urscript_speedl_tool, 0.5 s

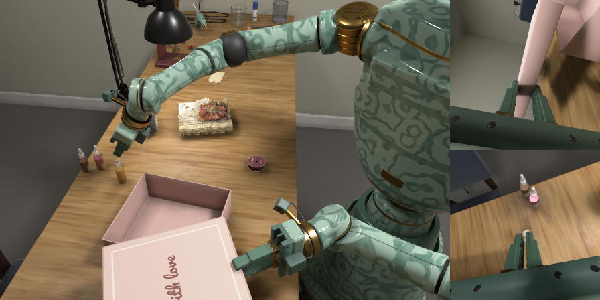R -282 625 726, -48 87 11, 23 1 97, 6. L 25 601 365, -92 5 -39, 5 100 3, 24. Camera 746, 0 65 76, 100 1 0

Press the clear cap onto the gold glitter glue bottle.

speedl(in_tool([0.014, 0.001, 0.019, 0.00, 0.00, 0.00]), a=5) # right
rq_move(255) # right
speedl(in_tool([0.000, 0.000, 0.000, 0.00, 0.00, 0.00]), a=5) # left
rq_move(255) # left
